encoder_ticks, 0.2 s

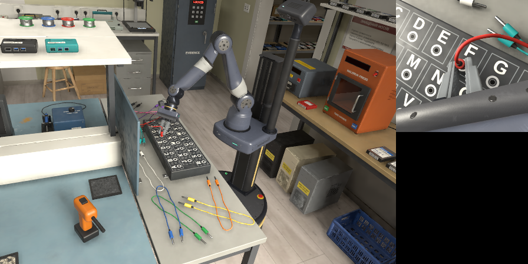R joints 30 35 103 56 33 -98, 514 -147 72, 52 21 -82, 38 -92 1, 12. Torso joints 471. Base. Camera 1418 874 924, -65 -56 -52, -70 70 12
2389,2441,3216,2682,2419,929,12,471,0,0,2048

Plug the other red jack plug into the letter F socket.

2391,2438,3215,2676,2423,935,26,472,0,0,2048
